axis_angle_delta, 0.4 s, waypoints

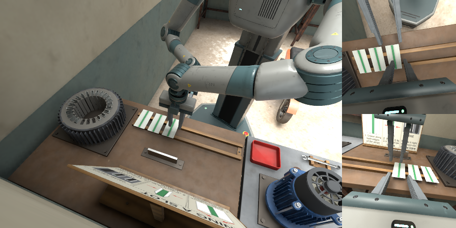R 506 -69 37, 83 36 -42, 39 -92 0, 59. L 576 -17 63, 0 -2 -100, -39 92 -2, 32. Base. Camera 919 258 670, -48 -42 -77, -68 73 2

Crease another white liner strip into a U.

right position: 0.5 0.2 -0.4; rotation: -0.90 -0.41 -0.15 0.2
left position: 0.1 0.0 -0.5; rotation: 1.00 -0.06 0.06 1.2
base: 0.0 0.0 0.0
